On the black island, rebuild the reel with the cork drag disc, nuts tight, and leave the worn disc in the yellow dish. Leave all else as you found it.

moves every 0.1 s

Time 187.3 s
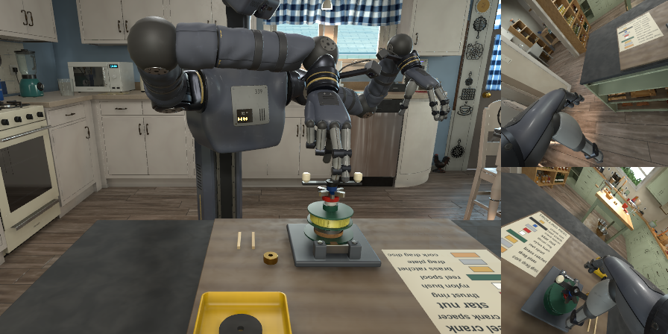C516 R538544399500600500499500400096t516488623i523605624m506603626r490540566l479539560e459492407 L625534501500600500450500586096t515512623i521394624m504394625r487393622l472396602e612537583

R498498499t499504501i501494501m500495500
R490491495500497500500t499513501i501488501m500489500
R480485490500494500500t499516501i500487500m500489499
R467489484500492500500t500512500i500489500m500488500
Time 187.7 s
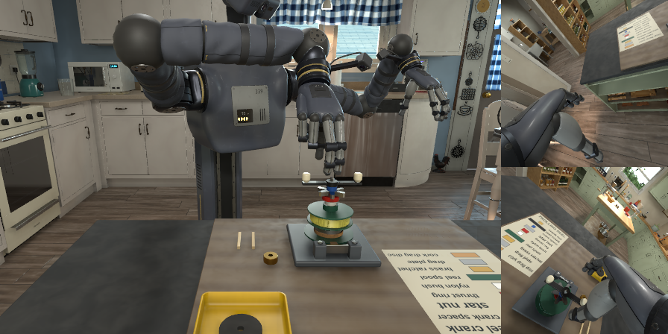C516 R532540396500600500505500400076t515502625i524592625m506593625r490540566l479539560e453491407 L625534501500600500450500586096t515512623i521394624m504394625r487393622l472396602e612537583

R458500479500492500500t500511500i500489500m500488500
R457515478500493500500t500513500i500488500m500488500
R462529481501493500500t500513500i500489500m500488500e453519501
R472540486500492500500t500511500i500488500m500488500e463520502
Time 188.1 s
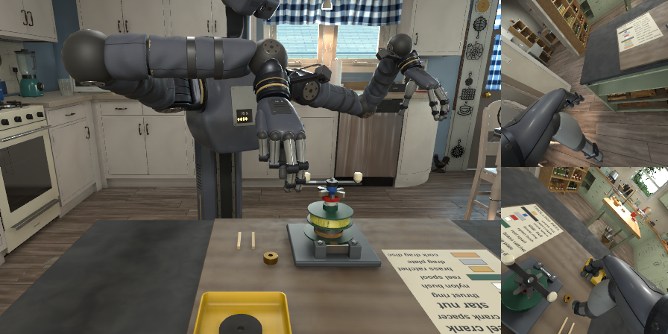C516 R514548387500600500517500401047t515516624i524578626m506578625r490540566l479539560e431497406 L625534500500600500450500586096t515512623i521394624m504394625r487393622l472396602e612537583

R480546490500492500500t500508500i500495500m500495500e473522502
R487549493500493500500t500502500i500495500m500495500
R492548496500493500500t500503500
R496537498500492500500t500502499i500497499
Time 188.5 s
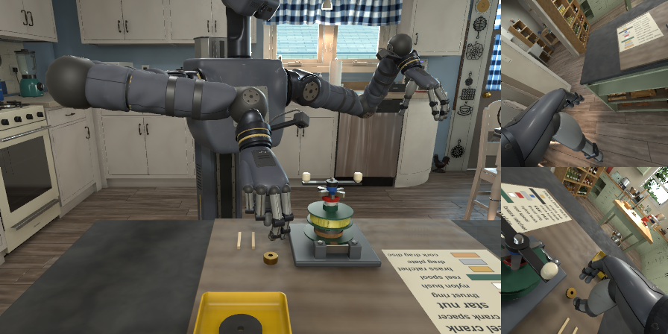C516 R509569385500600500528500404035t515521625i524571626m506571625r490540566l479539560e422507407 L625534500500600500450500586096t515512623i521394624m504394625r487393622l472396602e612537583

R498522499500493500500t500502500i500499500
R499511500500496500500
R500505501
hold
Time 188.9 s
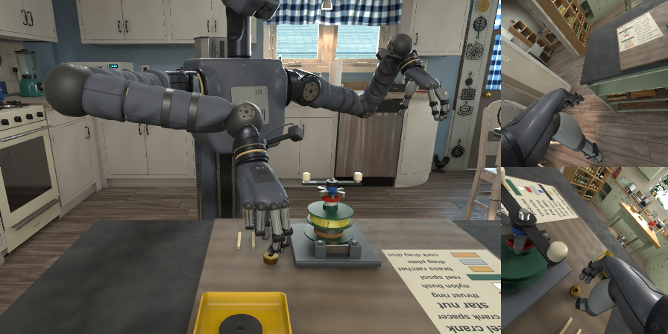C516 R509574385500600500533500406033t515523624i524571626m506571625r490540566l479539560e420510407 L625534501500600500450500586096t515512623i521394624m504394625r487393622l472396602e612537583

hold
R500500500
hold
R500502500
R500512500
R500521499t500504500i500495500m500496500e503508499
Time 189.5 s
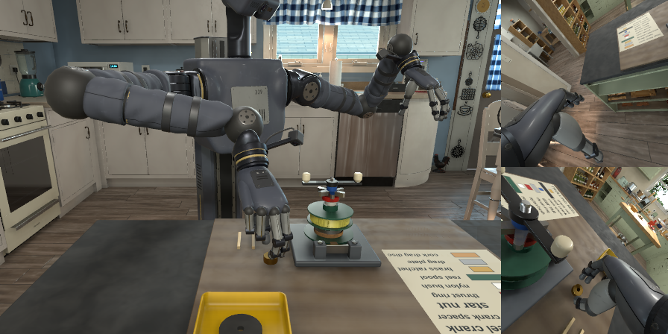C516 R509577385500600500533501406033t515523624i524571626m506571625r490540566l479539560e421512407 L625534501500600500450500586096t515512623i521394624m504394625r487393622l472396602e612537583

R500517499t500505500m500495500e502504498
R500507500t500505500i500494500m500495500
Rt500505500i500494500m500495500
R499501501t500505500i500494500m500495500
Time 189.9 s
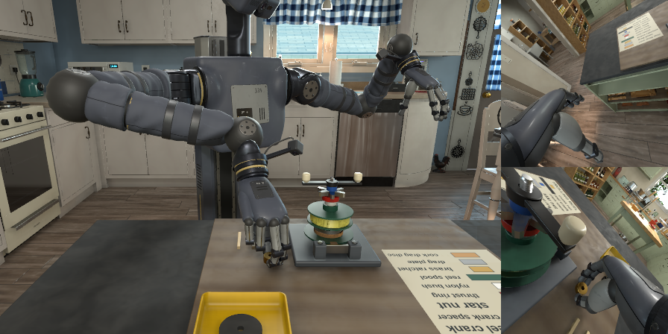C516 R509580385500600500533500406021t515528625i524564626m506565626r490540566l479539560e422513406 L625534501500600500450500586096t515512623i521394624m504394625r487393622l472396602e612537583

Rt500501500i500499500m500499500
Rt501507498i499498499m500498499r500500499l500500499
Rt501513496i499496498m500496497r500500497l501500497
Rt501515495i499493497m500494497
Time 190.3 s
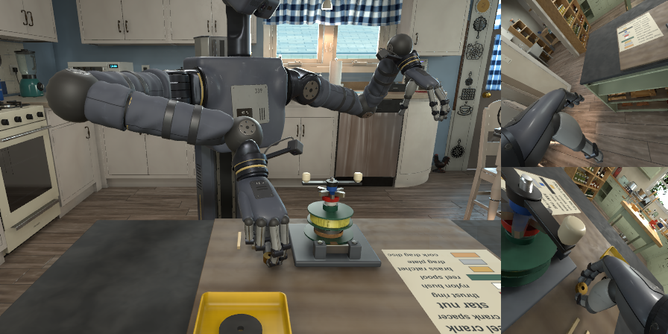C516 R509580385500600500533500406019t515530624i524564626m506565625r490540564l479539558e421513406 L625534501500600500450500586096t515512623i521394624m504394625r487393622l472396602e612537583

R500499500500499500500t501513496m500493497r500500497
R500491500500494500500t501513496i499492498m499492497r500500497l501500497
R500481500500488500500
R501467501500476500500r500500497
